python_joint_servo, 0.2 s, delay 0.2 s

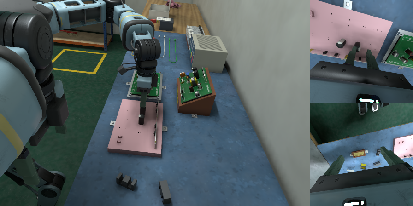R joints 125 47 -69 137 -67 104 -86, 318 -181 221, 0 0 -100, 0 100 0, 110. L joints 124 50 -104 113 -90 80 -118, 467 235 57, 0 0 -100, 1 100 0, 30. Torso joints 392. Base. Camera 499 -446 545, 2 81 -59, 99 5 9
right.servo_j([2.188, 0.827, -1.209, 2.398, -1.166, 1.807, -1.505])
right.gripper.move(0.110)
left.servo_j([2.163, 0.877, -1.820, 1.979, -1.578, 1.390, -2.055])
left.gripper.move(0.030)
torso.move(0.392)
base.move(0.000, 0.000, 0.000)

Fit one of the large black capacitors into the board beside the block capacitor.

left.servo_j([2.147, 0.838, -1.815, 1.970, -1.586, 1.381, -2.024])
